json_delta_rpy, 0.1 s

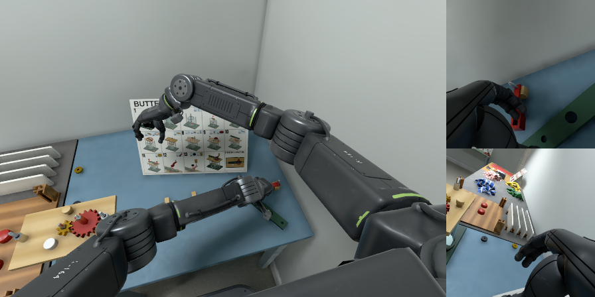R 580 87 264, -15 23 -96, 36 92 16, 46, tips 13 10 104, 20 68 105, 5 69 105, -9 34 55, -18 33 50. L 401 -228 53, 1 0 -100, -53 85 0, 44, tips 13 -11 104, 20 -68 105, 5 -67 105, -8 -34 56, -18 -33 51. Base. Camera 128 -20 739, 60 -15 -79, -25 -97 0

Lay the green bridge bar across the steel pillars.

{"right": {"grip": 0.56}, "left": {"position": {"x": -0.5, "y": 0.7, "z": -7.7}}}
